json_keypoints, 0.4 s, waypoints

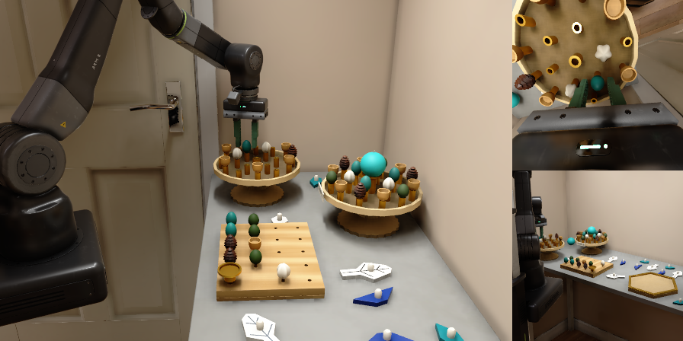R 589 211 137, 0 0 -100, -81 59 0, 34. Base. Camera 149 -915 559, 35 85 -39, 92 -39 -1
{"arm": {"points": [589.0, 210.7, 256.9, 610.7, 194.8, 136.9, 567.4, 226.4, 136.9]}, "base": [0.0, 0.0, 0.000]}

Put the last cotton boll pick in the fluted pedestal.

{"arm": {"points": [578.3, 163.8, 302.2, 600.1, 148.2, 182.3, 556.8, 179.7, 182.2]}, "base": [-0.1, 0.1, 0.000]}
